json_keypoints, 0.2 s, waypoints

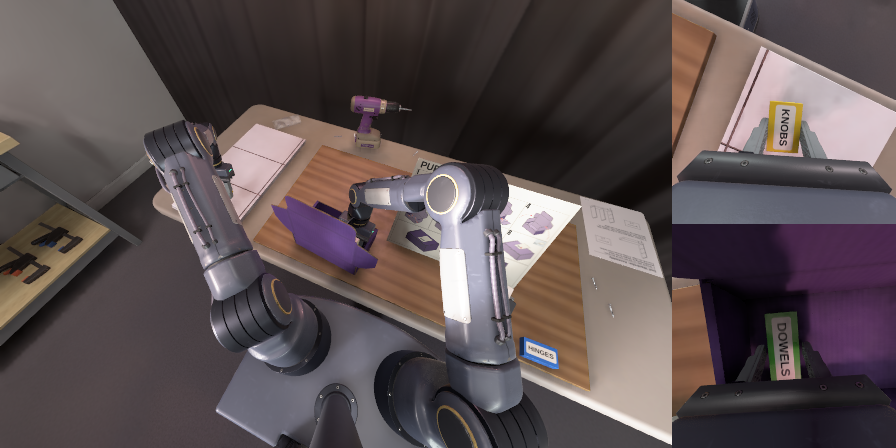R 391 124 33, -26 3 -97, 12 99 0, 52. L 383 629 74, -25 -8 -97, -30 95 0, 42. Base. Camera 37 30 761, 48 20 -85, 39 -92 0
{"right": {"points": [421.4, 120.1, 148.8, 386.4, 88.3, 32.8, 395.1, 159.4, 32.8]}, "left": {"points": [413.3, 638.2, 190.3, 374.1, 658.5, 74.5, 392.6, 599.3, 74.5]}, "base": [0.0, 0.0, 0.000]}

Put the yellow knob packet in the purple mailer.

{"right": {"points": [420.8, 119.3, 182.0, 385.8, 87.5, 66.0, 394.6, 158.7, 66.1]}, "left": {"points": [411.2, 605.3, 194.0, 372.8, 626.3, 78.2, 388.9, 567.5, 78.2]}, "base": [0.1, -0.1, 0.000]}
